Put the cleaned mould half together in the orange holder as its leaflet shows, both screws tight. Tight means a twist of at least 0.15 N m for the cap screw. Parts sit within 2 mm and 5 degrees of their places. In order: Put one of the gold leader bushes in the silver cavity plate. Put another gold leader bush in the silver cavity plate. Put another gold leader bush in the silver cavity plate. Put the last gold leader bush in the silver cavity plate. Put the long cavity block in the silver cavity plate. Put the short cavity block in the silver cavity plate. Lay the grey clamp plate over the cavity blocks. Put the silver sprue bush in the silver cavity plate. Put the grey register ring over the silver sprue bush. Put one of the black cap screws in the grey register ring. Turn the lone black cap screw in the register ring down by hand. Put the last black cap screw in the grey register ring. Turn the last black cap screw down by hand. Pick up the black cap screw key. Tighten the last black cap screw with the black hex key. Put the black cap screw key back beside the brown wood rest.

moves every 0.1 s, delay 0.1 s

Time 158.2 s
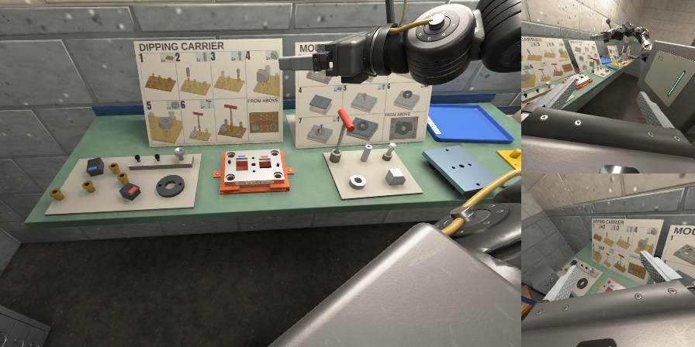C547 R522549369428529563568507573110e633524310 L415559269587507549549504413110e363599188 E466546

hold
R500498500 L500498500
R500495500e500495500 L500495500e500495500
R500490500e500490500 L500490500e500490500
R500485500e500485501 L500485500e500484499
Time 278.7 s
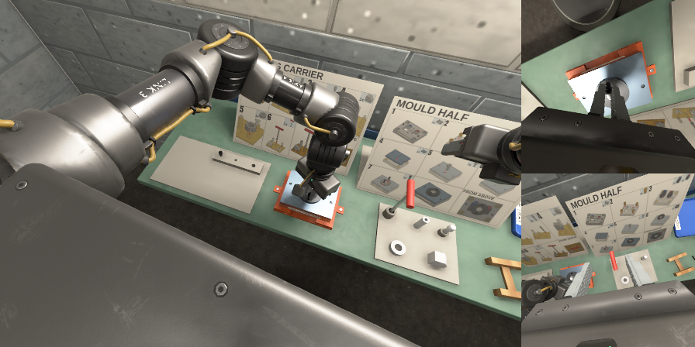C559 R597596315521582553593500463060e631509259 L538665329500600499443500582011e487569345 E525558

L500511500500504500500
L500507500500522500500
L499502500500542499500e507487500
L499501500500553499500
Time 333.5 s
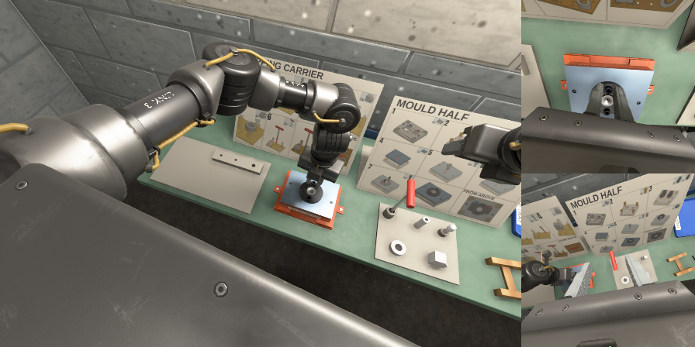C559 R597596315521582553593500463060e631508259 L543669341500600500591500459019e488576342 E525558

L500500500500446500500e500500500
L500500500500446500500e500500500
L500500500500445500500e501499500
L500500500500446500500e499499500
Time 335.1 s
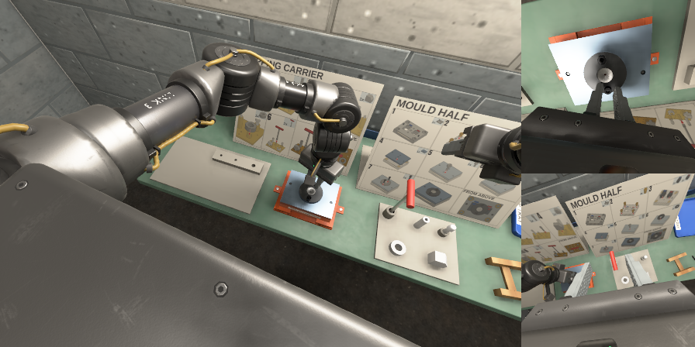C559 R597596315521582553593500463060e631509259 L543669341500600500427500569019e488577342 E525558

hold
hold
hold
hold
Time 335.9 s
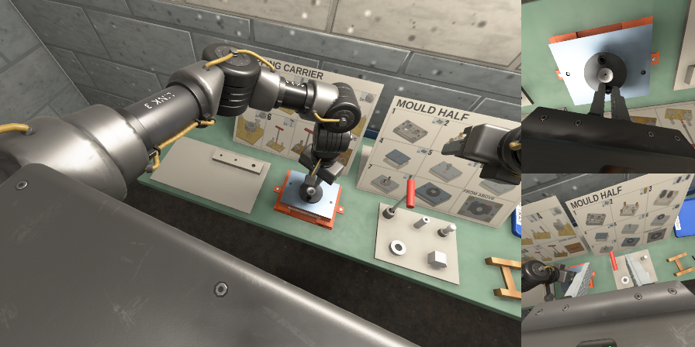C559 R597596315521582553593500463060e631509259 L543669341500600500427500569012e488577342 E525558

L500500500500545500500e503486502
L500500500500554500500
L500500500500555500500
L500500500500554500500
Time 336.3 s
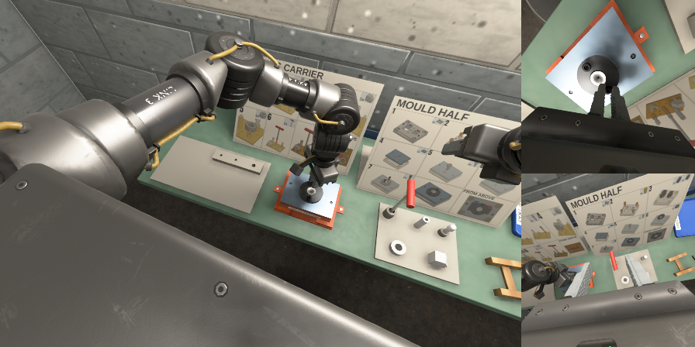C559 R597596315521582553593500463060e631509259 L543669341500600500481500598011e489572343 E525558

L500500500501554500500e507484500
L500500500501554500500
L500500499500555501500
L500500499500555501500
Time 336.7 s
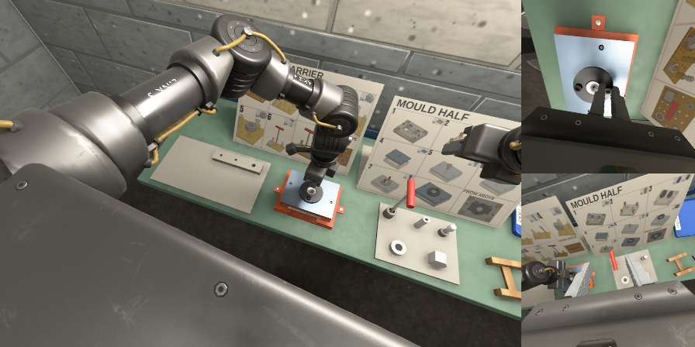C559 R597596315521582553593500463060e631509259 L543669341500600500557499582011e492566343 E525558

L500500499500554500500e510484497
L500500499500555500500e508486497
L500500499500555500500e506493498
L500500499500554500500e500499500
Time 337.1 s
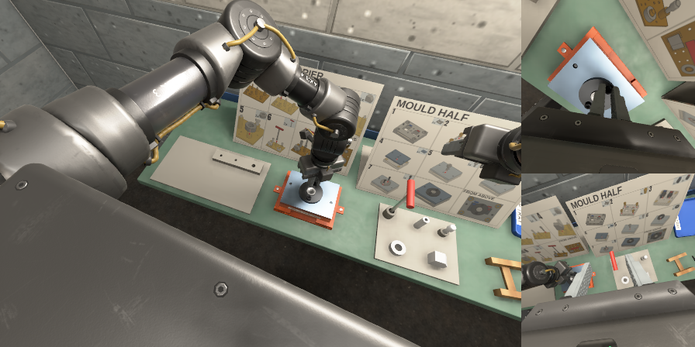C559 R597596315521582553593500463060e631509259 L543669341500600501599500516011e495560342 E525558

L500500499500555500500e501500500
L500500499500555500500e501500500
L500500499500554501500e500501499
L500500499500555501500e498503500
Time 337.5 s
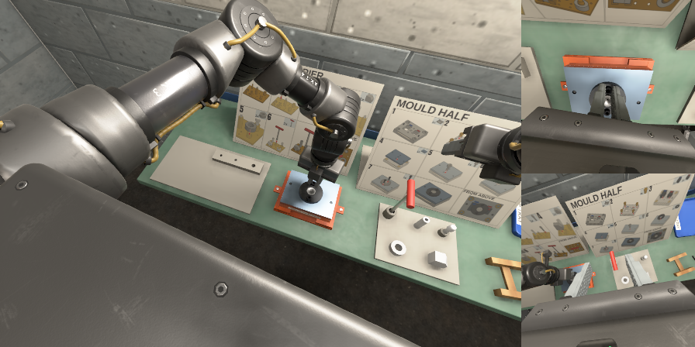C559 R597596315521582553593500463060e631508259 L543669341500600501579500439011e496559341 E525558

L500500499500554500500e499503501
L499500499500555500500e501499500
L499500499500555500500e500498500
L499500499500554501500e499501500
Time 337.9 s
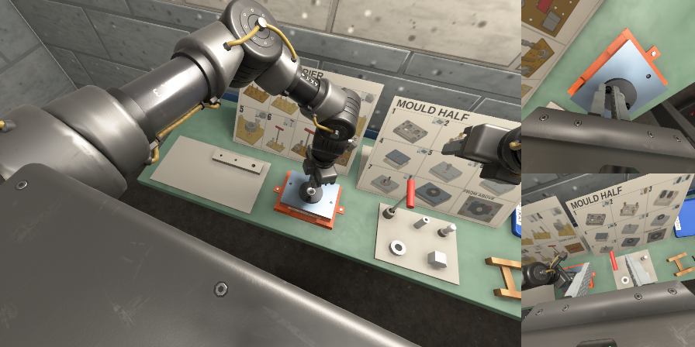C559 R597596315521582553593500463060e631509259 L543669341500600501511501401011e496560341 E525558

L499500500500555501500e500501500
L499500500499554501500e502499499
L500500500499554500500e500500500
L500500500500554500500e501500500
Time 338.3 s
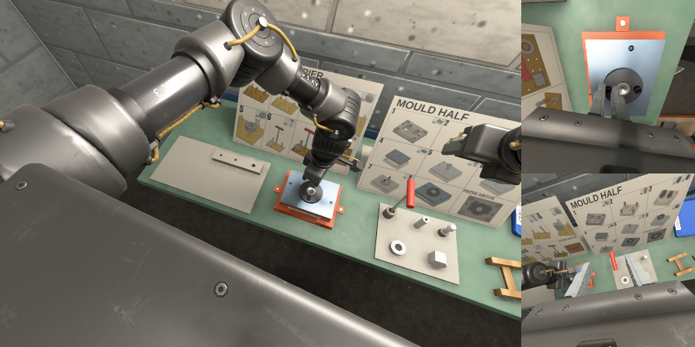C559 R597596315521582553593500463060e631509259 L543669341500600501436500423011e496560341 E525558

L500500500500551500510e501500500
L500500500500533500508
L500500500500513500500
hold
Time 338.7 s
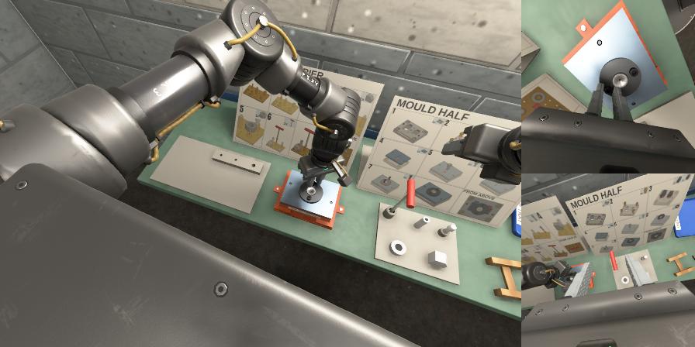C559 R597596315521582553593500463060e631508259 L543669341500600500404500471021e496559341 E525558

L500500500500496500500
L499500500500476500500
L499500500500455500500
L500500500500445500500
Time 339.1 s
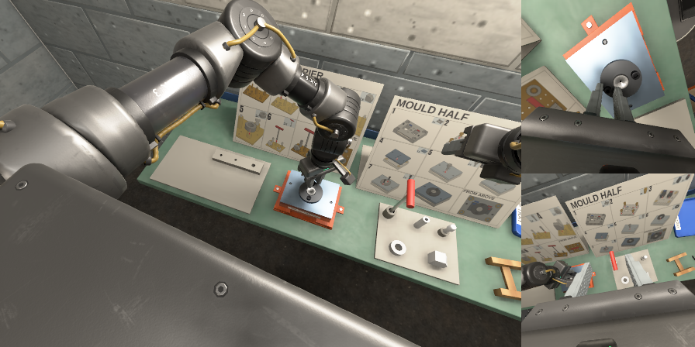C559 R597596315521582553593500463060e631508259 L543669341500600500413500450019e495560342 E525558

L500500500500444500500
L500500500500443500500
L500500500500443500500
L500500500500443500500
